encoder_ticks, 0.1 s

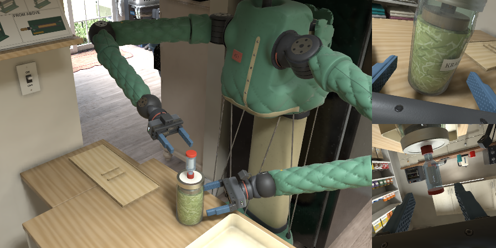R joints 91 26 -107 113 -142 0 -135, 642 235 255, 3 96 -27, -100 3 0, 62. L joints 50 80 -95 131 -58 -37 -58, 595 321 70, 88 -42 -19, -43 -90 0, 110. Torso joints 754. Base. Camera 1210 1044 874, -52 -71 -48, -81 58 2
3087,2345,831,3339,437,2046,516,62,2612,2960,962,3538,1387,1626,1385,110,754,0,0,2048

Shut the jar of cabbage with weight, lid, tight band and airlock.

3154,2394,793,3378,453,2011,535,62,2606,3026,970,3591,1372,1638,1400,110,754,0,0,2048
